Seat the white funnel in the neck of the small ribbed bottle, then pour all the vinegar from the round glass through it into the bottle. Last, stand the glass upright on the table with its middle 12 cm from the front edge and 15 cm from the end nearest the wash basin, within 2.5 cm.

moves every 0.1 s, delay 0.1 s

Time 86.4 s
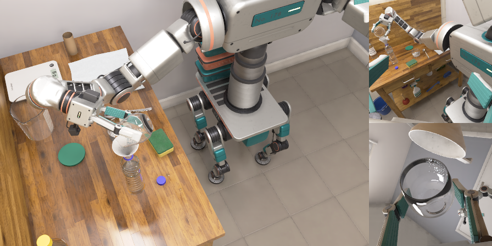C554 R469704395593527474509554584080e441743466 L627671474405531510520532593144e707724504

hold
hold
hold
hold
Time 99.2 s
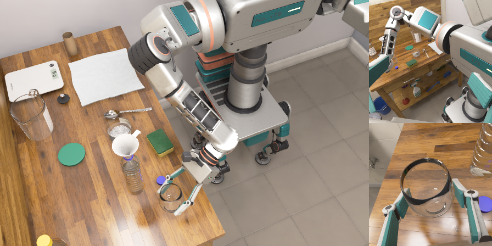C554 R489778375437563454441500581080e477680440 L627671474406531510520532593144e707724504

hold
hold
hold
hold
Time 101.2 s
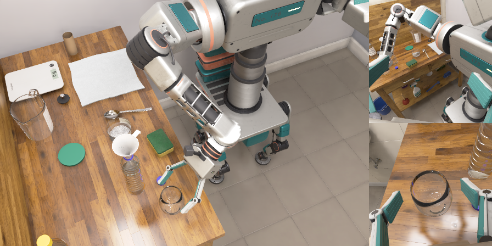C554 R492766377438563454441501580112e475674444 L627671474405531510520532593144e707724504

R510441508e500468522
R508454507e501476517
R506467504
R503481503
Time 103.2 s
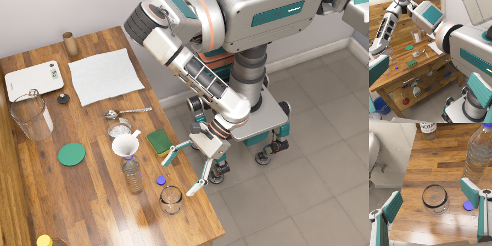C554 R495747380438563454441500581112e475664451 L627671474405531510520532593144e707724504

hold
hold
hold
hold
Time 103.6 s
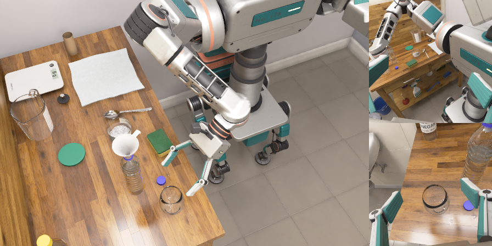C554 R495747380438563454441500581112e475664451 L627671474405531510520532593144e707724504

hold
hold
hold
hold
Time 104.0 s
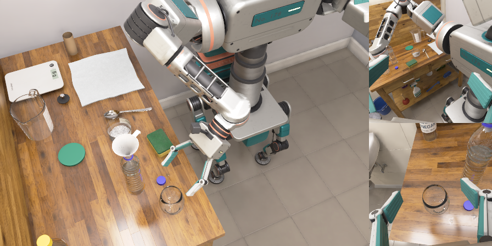C554 R495747380438563454441500581112e475664451 L627671474405531510520532593144e707724504

hold
hold
hold
hold
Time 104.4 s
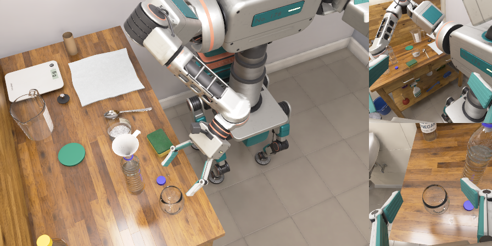C554 R495747380438563454441500581112e475664451 L627671474405531510520532593144e707724504

done
